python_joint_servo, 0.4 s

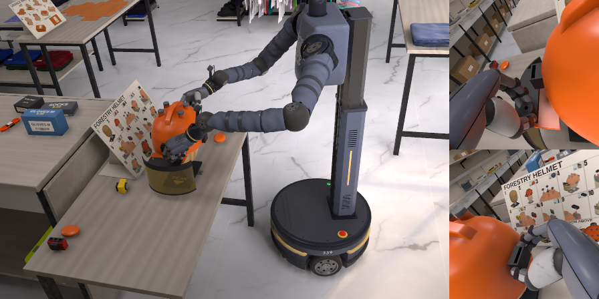R joints 38 13 -53 93 11 -40 102, 609 109 225, 21 88 -42, 97 -24 0, 29, tips 16 24 124, 25 69 125, 8 69 125, -10 43 56, -22 42 51. L joints 63 68 -72 88 64 -38 41, 631 407 199, 16 -20 -97, -98 -17 -13, 18, tips 17 -30 124, 24 -64 125, 5 -63 125, -10 -40 61, -21 -39 55. Torso joints 736. Base. Camera 340 1726 1163, 6 -81 -58, -100 -2 -9
right.servo_j([0.659, 0.225, -0.917, 1.620, 0.194, -0.692, 1.780])
right.gripper.move(0.029)
right.move_thumb(0.016, 0.024, 0.124)
right.move_index(0.025, 0.069, 0.125)
right.move_middle(0.008, 0.069, 0.125)
right.move_ring(-0.010, 0.043, 0.056)
right.move_little(-0.022, 0.042, 0.051)
left.servo_j([1.093, 1.187, -1.257, 1.534, 1.110, -0.665, 0.724])
left.gripper.move(0.018)
left.move_thumb(0.017, -0.030, 0.124)
left.move_index(0.024, -0.064, 0.125)
left.move_middle(0.005, -0.063, 0.125)
left.move_ring(-0.010, -0.040, 0.061)
left.move_little(-0.021, -0.039, 0.055)
torso.move(0.736)
base.move(0.000, 0.000, 0.000)

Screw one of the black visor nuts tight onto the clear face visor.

right.servo_j([0.658, 0.226, -0.917, 1.620, 0.194, -0.691, 1.780])
right.gripper.move(0.014)
right.move_thumb(0.021, 0.069, 0.103)
right.move_index(0.021, 0.044, 0.116)
right.move_middle(0.005, 0.046, 0.115)
right.move_ring(-0.011, 0.043, 0.056)
left.servo_j([1.052, 1.177, -1.208, 1.587, 0.920, -0.752, 0.966])
left.gripper.move(0.026)
left.move_thumb(0.017, -0.026, 0.124)
left.move_index(0.024, -0.068, 0.125)
left.move_middle(0.005, -0.067, 0.125)
left.move_ring(-0.010, -0.040, 0.063)
left.move_little(-0.021, -0.040, 0.056)
